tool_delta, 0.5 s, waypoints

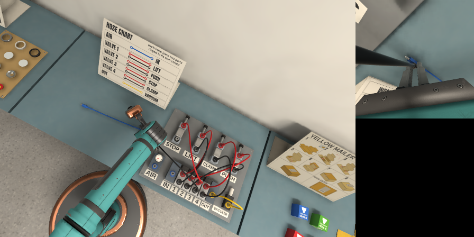R -19 927 228, -20 94 28, -78 2 -63, 14. Base. Camera 961, 16 94 31, 99 -17 0

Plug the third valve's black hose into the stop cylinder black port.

R494498474500501500486 B501499500
